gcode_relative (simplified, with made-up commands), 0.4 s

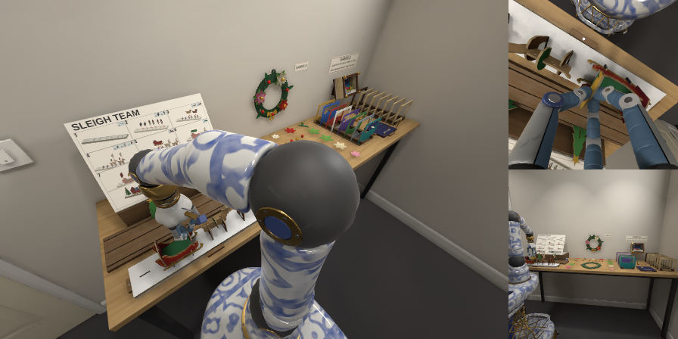R 356 83 112, -1 -4 -100, 4 100 -4, 1, tips 0 -10 147, 6 4 146, -6 4 146. Base. Head -38 42. Camera 6 100 613, 59 -46 -67, -61 -79 0

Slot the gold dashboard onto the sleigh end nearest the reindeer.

G91 G1 X-0.6 Y-0.1 Z-4.1 A-1.1 B1.3 C1.0 S0.0
